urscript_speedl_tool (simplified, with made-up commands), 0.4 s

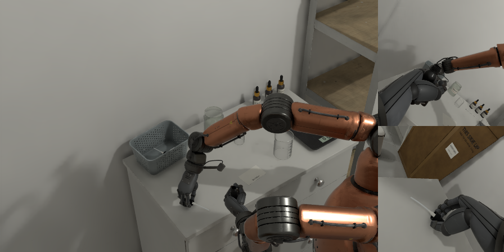R -64 1355 1163, 1 100 0, -56 1 -83, 14, tips 13 27 104, 20 54 105, 5 52 105, -8 34 54. L 102 1200 1087, 37 1 93, 93 0 -37, 0, tips 21 -54 89, 17 -34 56, 2 -30 52, -8 -29 47. Camera 2218, -3 66 75, 100 5 0

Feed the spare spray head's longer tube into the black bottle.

right: speedl(in_tool([0.000, 0.000, 0.000, 0.00, 0.00, 0.00]), a=5)
right: rq_move(253)
right: set_thumb([0.001, 0.005, -0.003])
right: set_index([0.000, -0.004, -0.002])
right: set_middle([0.001, -0.005, -0.003])
right: set_ring([0.000, 0.000, -0.006])
left: speedl(in_tool([0.000, 0.000, 0.000, 0.00, 0.00, 0.00]), a=5)
left: rq_move(255)
left: set_thumb([0.000, 0.000, 0.000])
left: set_index([0.000, 0.000, 0.000])
left: set_middle([0.000, 0.000, 0.000])
left: set_ring([0.000, 0.000, 0.000])
